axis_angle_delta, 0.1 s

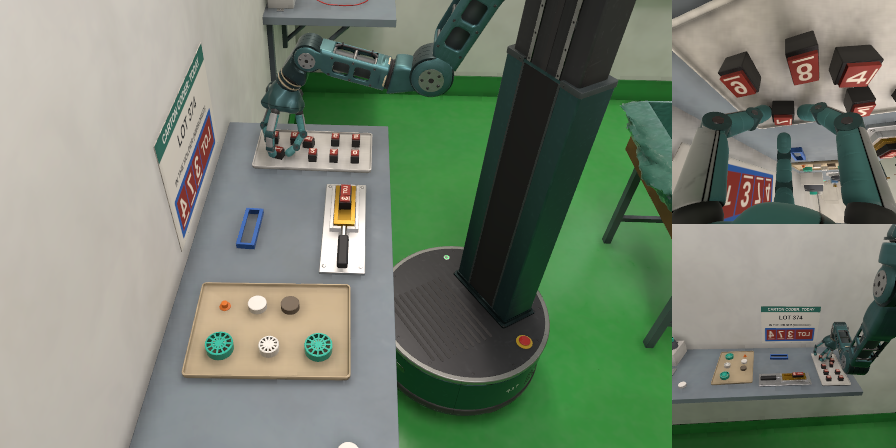R 479 -238 30, 33 29 -90, -25 94 22, 36, tips 0 -26 152, 23 13 152, -23 13 152. Base. Camera 886 803 857, -34 -63 -70, -88 48 0

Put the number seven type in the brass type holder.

position: 0.0 0.0 0.0; rotation: -0.81 -0.50 -0.31 0.1; gripper: 3.1; thumb: 0.0 0.3 0.0; index: -0.3 -0.1 0.0; middle: 0.3 -0.2 0.0
base: 0.0 0.0 0.0
